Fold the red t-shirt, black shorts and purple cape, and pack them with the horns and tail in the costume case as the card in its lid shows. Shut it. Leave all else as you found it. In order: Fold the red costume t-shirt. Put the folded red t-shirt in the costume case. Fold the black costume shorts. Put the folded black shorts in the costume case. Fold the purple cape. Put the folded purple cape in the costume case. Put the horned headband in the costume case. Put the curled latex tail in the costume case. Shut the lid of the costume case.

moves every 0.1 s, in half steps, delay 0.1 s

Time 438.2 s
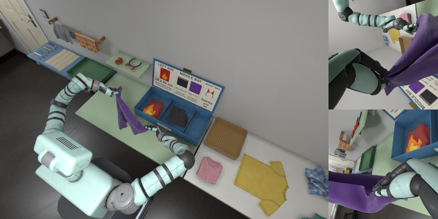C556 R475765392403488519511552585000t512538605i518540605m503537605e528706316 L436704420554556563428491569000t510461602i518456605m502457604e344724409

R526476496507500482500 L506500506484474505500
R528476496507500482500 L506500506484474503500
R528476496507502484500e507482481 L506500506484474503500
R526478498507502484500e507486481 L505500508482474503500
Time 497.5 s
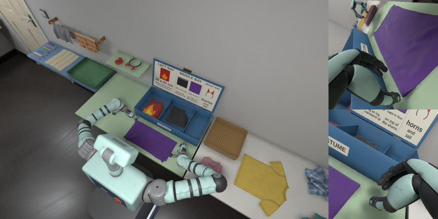C556 R534821376477592533551483584024t512521604i517558605m503558605e572741298 L439826445517598510415509551044t513489605i518433605m503432605e361786406

hold
hold
R496496502502498500500
R485492517506490500500
R459486543512476503500
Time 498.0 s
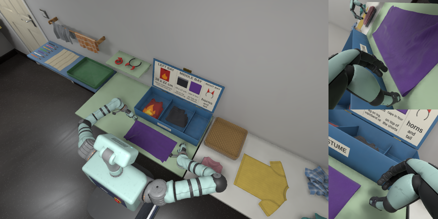C556 R532820377475591534549481585024t512521604i517558605m503558605e572741299 L439826446517598510415509551044t513489605i518432605m503432605e361786406

R427478571520460505500e490514559
R393470588525444508500e484522575
R361464592527430508500e473532590
R331466582526418506500e460538603
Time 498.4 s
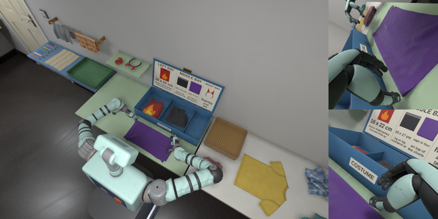C556 R513816393460584536520470593024t512521604i517558605m503558605e570744309 L439826446517598510415509551044t513489605i518432605m503432605e361786406

R315472562520412500500e446544610
R310482542515410491500e432550609
R320496527509414481500e414554608
R338510518504424470500e400554599
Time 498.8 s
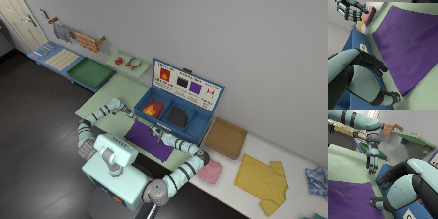C556 R473811405445583513458459581024t512521604i517558605m503558605e558752333 L439826446517598510415509551044t513489605i518432605m503432605e361786406

R360520518501438460500e389552586
R384522519501454454500e384546572
R408522521502472452500e385538558
R428520523502486452500e391530542
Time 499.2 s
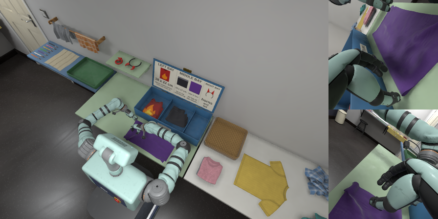C556 R445817409472596494418479553024t512521604i517558605m503558605e534762353 L439826446517598510415509551044t513489605i518432605m503432605e361786406

R446514520503496458500e402522529
R461508515503500464500e416516518
R473504510502502472500e435512511
R484500505503504482500e457508507
